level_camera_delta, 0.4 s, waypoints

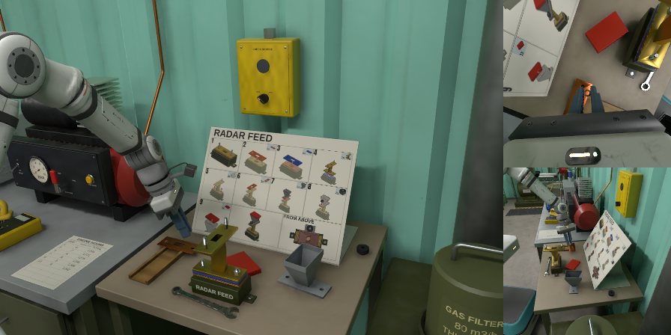R -191 537 929, 34 94 1, -2 2 -100, 12. Camera 612, -2 38 93, 100 5 0

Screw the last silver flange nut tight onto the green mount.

R523479394500500500488
